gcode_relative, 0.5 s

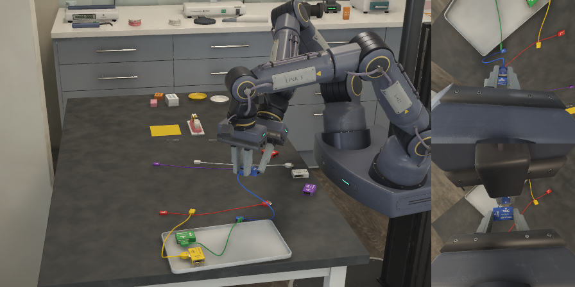R 547 194 960, 51 44 -74, 64 -76 -1, 44. L 582 213 963, -5 -4 -100, 65 -76 0, 18. Camera 1091 1427 1616, -31 -86 -41, -94 34 1

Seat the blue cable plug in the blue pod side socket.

T1 G91 G1 X0.0 Y0.0 Z0.0 A0.0 B0.0 C0.0 S34.4
T2 G91 G1 X3.5 Y4.5 Z2.0 A-0.5 B0.3 C3.8 S0.4
